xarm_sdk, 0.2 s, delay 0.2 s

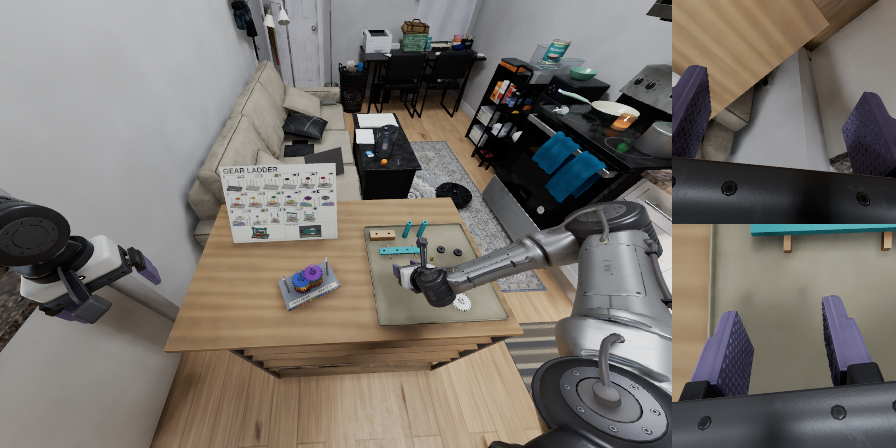R 350 -452 98, 63 -33 -71, -47 -88 0, 50. L 585 137 376, 0 0 -100, 0 100 0, 94. Base. Head -40 50. Camera 219 -50 750, 49 -41 -77, -64 -77 0
right.set_servo_cartesian([350.2, -451.7, 98.3, -179.6, -45.0, -28.3])
right.set_gripper_position(456)
left.set_servo_cartesian([585.0, 136.7, 375.6, -179.9, 0.0, -180.0])
left.set_gripper_position(850)
base.move(0.0, 0.0, 0.0)
head.move(-39.9, 50.0)

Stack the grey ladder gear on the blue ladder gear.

right.set_servo_cartesian([298.4, -533.9, 81.5, -180.0, -44.9, -30.8])
left.set_servo_cartesian([585.1, 136.9, 375.6, -180.0, 0.0, -180.0])
